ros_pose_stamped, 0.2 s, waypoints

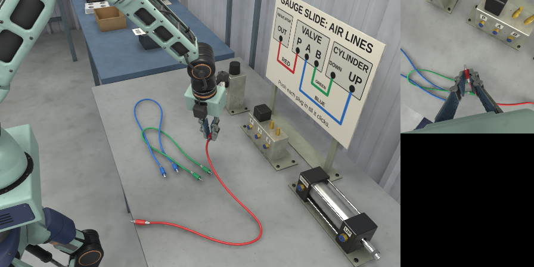R 573 56 111, 18 18 -97, 71 -71 0, 13. Base. Camera 255 -661 760, 29 71 -64, 93 -37 0
pose: {position: {x: 0.5731, y: 0.0555, z: 0.1112}, orientation: {x: -0.916, y: -0.378, z: -0.120, w: 0.051}}
gripper: {position: 0.0128}
base: {forward: 0.0000, left: 0.0000, turn_left: 0.000}

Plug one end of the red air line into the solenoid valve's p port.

pose: {position: {x: 0.6117, y: 0.0822, z: 0.1103}, orientation: {x: -0.963, y: -0.236, z: -0.126, w: 0.026}}
gripper: {position: 0.0000}
base: {forward: 0.0002, left: 0.0000, turn_left: 0.000}
